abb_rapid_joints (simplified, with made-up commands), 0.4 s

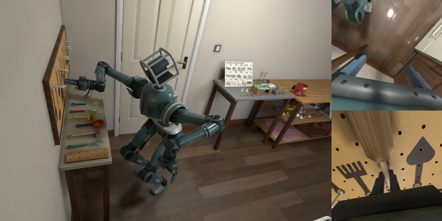R joints 118 52 -106 120 6 -88 93, 566 -274 339, 91 -36 20, 37 93 0, 15. L joints 19 114 -27 114 109 -76 12, 317 471 57, 0 0 -100, 0 100 0, 110. Torso joints 240. Base. Camera 908 945 961, -61 -58 -54, -75 64 15
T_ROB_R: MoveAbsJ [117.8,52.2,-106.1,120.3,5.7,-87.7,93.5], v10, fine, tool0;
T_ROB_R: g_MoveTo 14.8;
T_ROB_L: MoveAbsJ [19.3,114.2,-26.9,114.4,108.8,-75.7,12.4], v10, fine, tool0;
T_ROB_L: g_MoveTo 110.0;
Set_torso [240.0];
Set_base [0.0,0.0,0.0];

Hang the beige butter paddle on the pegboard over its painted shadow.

T_ROB_R: MoveAbsJ [117.5,52.3,-106.2,120.2,5.3,-87.6,93.6], v10, fine, tool0;
T_ROB_R: g_MoveTo 0.9;
